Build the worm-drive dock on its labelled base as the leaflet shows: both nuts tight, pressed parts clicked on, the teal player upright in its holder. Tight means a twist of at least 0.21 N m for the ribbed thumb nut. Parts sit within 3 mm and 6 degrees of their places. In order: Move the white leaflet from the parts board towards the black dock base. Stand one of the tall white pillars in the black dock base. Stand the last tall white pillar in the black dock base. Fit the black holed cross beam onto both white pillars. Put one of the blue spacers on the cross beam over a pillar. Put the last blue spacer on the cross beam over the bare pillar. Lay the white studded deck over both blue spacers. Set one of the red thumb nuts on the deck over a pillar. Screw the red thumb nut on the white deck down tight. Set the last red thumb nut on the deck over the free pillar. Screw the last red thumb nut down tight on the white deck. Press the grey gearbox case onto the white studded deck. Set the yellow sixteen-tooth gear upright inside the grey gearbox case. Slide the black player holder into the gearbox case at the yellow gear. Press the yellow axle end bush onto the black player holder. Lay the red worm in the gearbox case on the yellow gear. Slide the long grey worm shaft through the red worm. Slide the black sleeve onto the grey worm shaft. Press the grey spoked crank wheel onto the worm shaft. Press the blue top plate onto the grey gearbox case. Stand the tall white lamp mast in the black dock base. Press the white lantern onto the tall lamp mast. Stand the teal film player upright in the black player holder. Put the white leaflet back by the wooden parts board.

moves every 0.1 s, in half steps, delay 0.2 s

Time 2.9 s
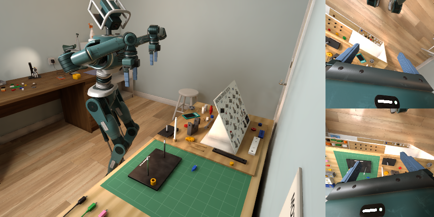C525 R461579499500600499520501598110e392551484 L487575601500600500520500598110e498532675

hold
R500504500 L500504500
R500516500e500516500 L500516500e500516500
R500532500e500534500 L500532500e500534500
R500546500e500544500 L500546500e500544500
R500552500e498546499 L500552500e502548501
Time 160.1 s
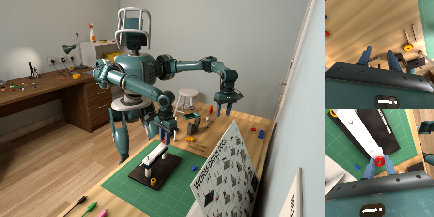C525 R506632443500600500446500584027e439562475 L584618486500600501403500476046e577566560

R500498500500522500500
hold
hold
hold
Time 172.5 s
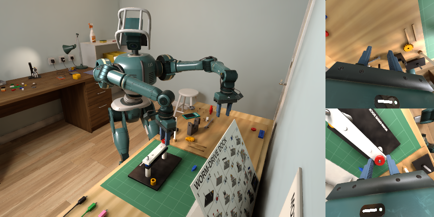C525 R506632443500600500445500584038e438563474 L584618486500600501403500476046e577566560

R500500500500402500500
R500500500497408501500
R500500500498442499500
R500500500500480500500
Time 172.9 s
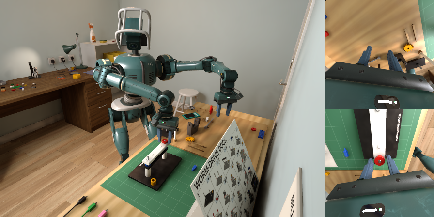C525 R506632443501600500401501516038e437565473 L584618486500600501403500476046e577566560

hold
R500500500500502500483
hold
hold
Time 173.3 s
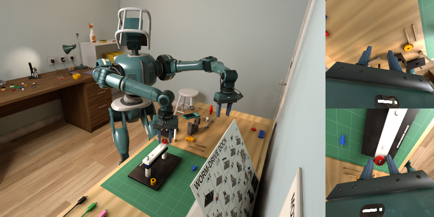C525 R506632443501600500400501498038e437566473 L584618486500600501403500476046e577566560

hold
R500500500500506500500
R500500500500542500493
R500500500500582500500e507488505
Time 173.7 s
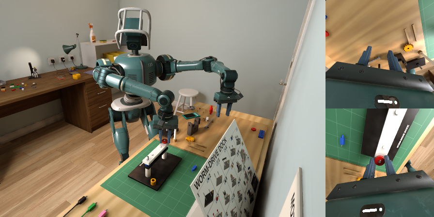C525 R506632443501600500400501499026e437566473 L584618486500600501403500476046e577566560

R500500500500600500500
R500500500500602500500
R500498500501604498500
R498498499501600498500
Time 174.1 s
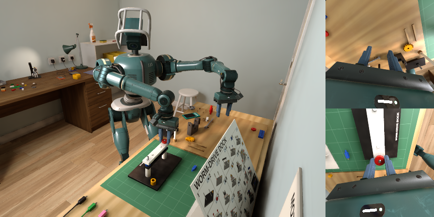C525 R506632444500600499416501555027e438563474 L584618486500600501403500476046e577566560

R498498499500578500500
R500498500500552500500
R500500500500540500500
R500500500500536500500
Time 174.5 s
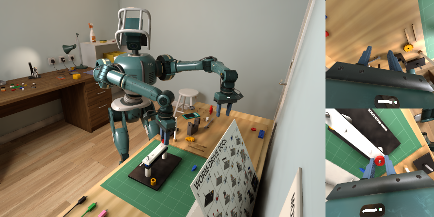C525 R506632443500600500460501592027e438562475 L584618486500600501403500476046e577566560

R500500500500532500500
R500500500500526500500
R500500500500516500500
hold
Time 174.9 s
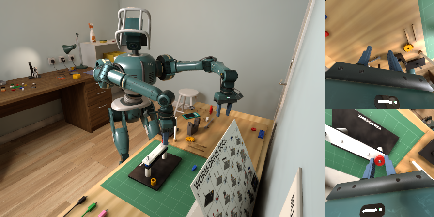C525 R506632443500600500487500599027e439561475 L584618486500600501403500476046e577566560

hold
R500500500500502500511
hold
hold
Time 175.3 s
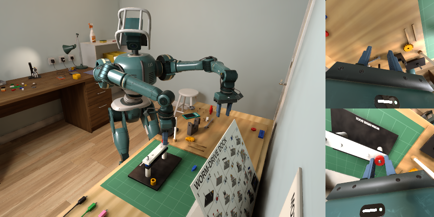C525 R506632443500600500491500600027e439561475 L584618486500600501403500476046e577566560

hold
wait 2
R500480500 L518508508494496498500
R500462500 L540516519490490493500
R500458500 L566526530482482490500
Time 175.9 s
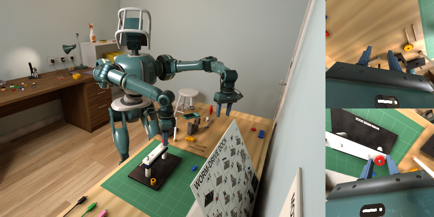C525 R506632443500600500492500600038e439561475 L584619486500600501403500476046e578566561

R499466502 L582534537476476485500
R500480500 L593538542474474485500
L595538542474474485500
R500500500 L596540545474474485500
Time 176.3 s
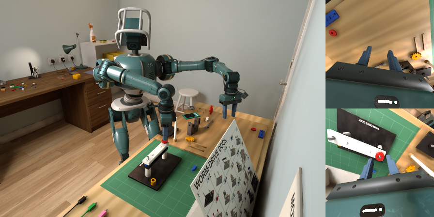C525 R506624444500600500492500600038e438557476 L599625493510599487408504461046e585570577

L596538545472474484500
L598536546472474484500
L596536545472474484500e504516556
Re501494503 L594536544475476483500e501516548
